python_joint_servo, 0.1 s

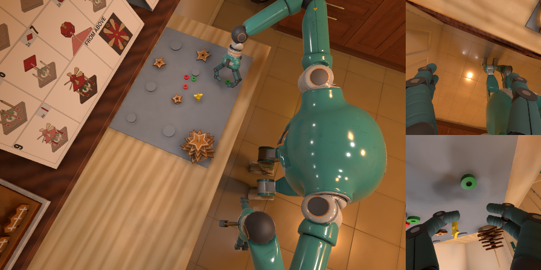R joints 105 114 -100 121 129 -46 -139, 407 -321 47, 16 53 -83, -85 50 16, 43, tips 0 -31 130, 12 29 131, -12 30 131. L joints 79 93 -11 130 -57 114 -22, 325 296 229, 1 1 -100, 0 -100 -1, 126, tips 0 75 145, 12 -74 147, -12 -74 147. Torso joints 396. Base. Camera 468 273 1058, 1 -31 -95, -100 -10 2
right.servo_j([1.839, 1.986, -1.742, 2.110, 2.258, -0.805, -2.426])
right.gripper.move(0.043)
right.move_thumb(0.000, -0.031, 0.130)
right.move_index(0.012, 0.029, 0.131)
right.move_middle(-0.012, 0.030, 0.131)
left.servo_j([1.383, 1.627, -0.199, 2.266, -1.001, 1.996, -0.382])
left.gripper.move(0.126)
left.move_thumb(0.000, 0.075, 0.145)
left.move_index(0.012, -0.074, 0.147)
left.move_middle(-0.012, -0.074, 0.147)
torso.move(0.396)
base.move(0.000, 0.000, 0.000)

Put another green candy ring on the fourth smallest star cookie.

right.servo_j([1.805, 2.000, -1.786, 2.056, 2.353, -0.839, -2.661])
right.gripper.move(0.042)
right.move_index(0.012, 0.028, 0.131)
